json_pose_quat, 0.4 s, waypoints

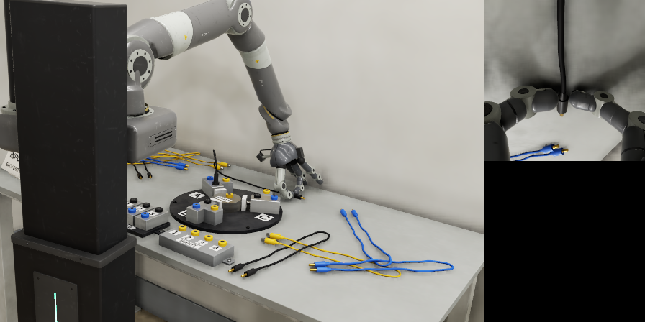R 676 -219 5, -3 -32 -95, 98 -20 3, 12, tips 0 -19 157, 30 125 156, 0 16 160, -30 125 157. Base. Camera -954 -729 636, 88 37 -30, 41 -91 6
{"arm": {"position": [0.676, -0.219, 0.005], "rotation": [0.114, 0.766, 0.623, -0.114], "gripper": 0.012, "thumb": [0.000, -0.019, 0.157], "index": [0.030, 0.125, 0.156], "middle": [0.000, 0.016, 0.160], "ring": [-0.030, 0.125, 0.157]}, "base": [0.000, 0.000, 0.000]}

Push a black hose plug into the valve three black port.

{"arm": {"position": [0.676, -0.219, 0.003], "rotation": [0.113, 0.766, 0.623, -0.115], "gripper": 0.000, "thumb": [0.000, -0.017, 0.157], "index": [0.030, 0.125, 0.157], "middle": [0.000, 0.009, 0.157], "ring": [-0.030, 0.125, 0.156]}}
